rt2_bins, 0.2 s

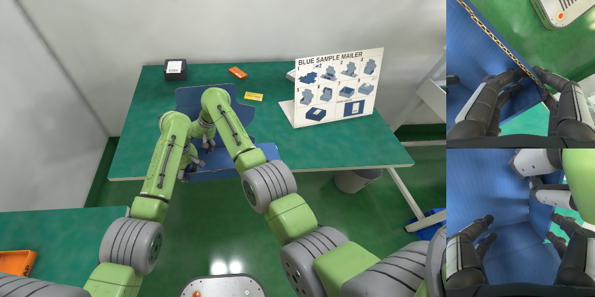R 612 82 72, 5 37 -93, -10 93 36, 96, tips 19 -53 147, 18 59 145, -18 55 146, -18 -53 146. L 511 106 45, 0 -1 -100, -77 64 0, 3, tips 19 26 145, 18 7 138, -18 -3 146, -18 24 145. Base. Camera 106 -4 722, 60 -3 -80, -5 -100 0

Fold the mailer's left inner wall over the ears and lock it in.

0 128 128 125 128 128 128 87 128 128 128 128 126 128 128 128 128 128 128 128 128 128 128 128 128 128 255 128 128 128 128 128 128 128 128 128 128 128 128 128 128 128
